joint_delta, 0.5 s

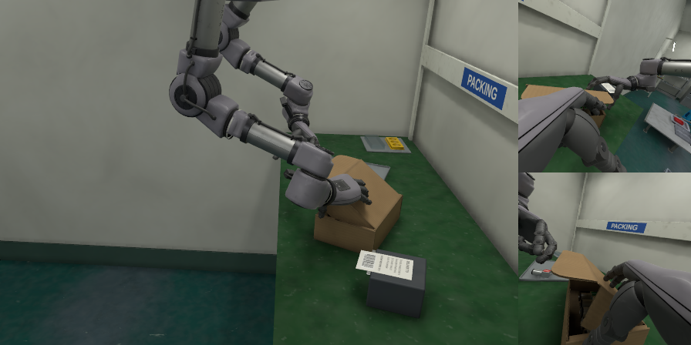R joints -19 -1 91 72 -64 -74, 265 -50 917, -5 58 -82, 62 65 43, 96, tips 15 -9 124, 26 105 123, 5 102 125, -16 102 122, -39 99 105. L joints -46 0 112 72 -57 -35, 111 52 971, -23 -78 -57, -96 28 0, 96, tips 15 8 124, 26 -102 125, 5 -103 126, -11 -40 66, -27 -38 59. Torso joints 718. Base. Camera 420 -1095 1434, -31 87 -39, 94 34 2

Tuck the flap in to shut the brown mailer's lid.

R501500500499500500500t500500500i500497502m500500499r500500500l500500500 L557499414522508462501t500500500i500500500m500500500r500500500l500500500 B500500500
